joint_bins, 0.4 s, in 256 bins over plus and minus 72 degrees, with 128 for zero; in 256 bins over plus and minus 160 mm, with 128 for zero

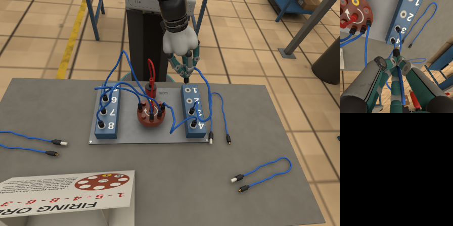R joints -8 22 101 23 51 -69, 610 154 1108, 9 31 -95, 43 84 32, 6, tips 0 -7 147, 8 -1 151, 8 10 149, -9 10 149, -9 -1 150. Torso joints 755. Base. Camera 1055 63 1537, -54 9 -84, -2 99 12

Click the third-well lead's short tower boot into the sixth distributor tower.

140 132 117 125 140 119 0 128 128 128 128 128 128 128 128 128 128 128 128 128 128 128 128 128 128 128
